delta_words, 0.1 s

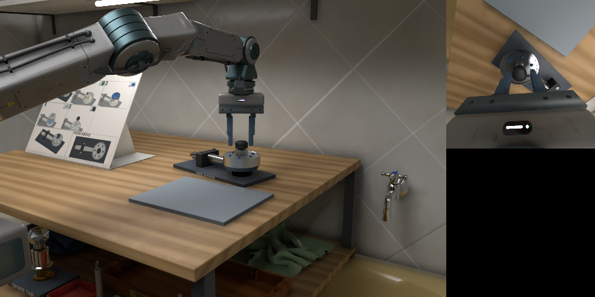R 40 229 1090, -2 100 1, -100 -2 0, 41. Base. Camera 329, 0 22 98, 100 2 0

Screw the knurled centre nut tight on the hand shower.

R up 1 tipaway 1 ccw 29 B500500500
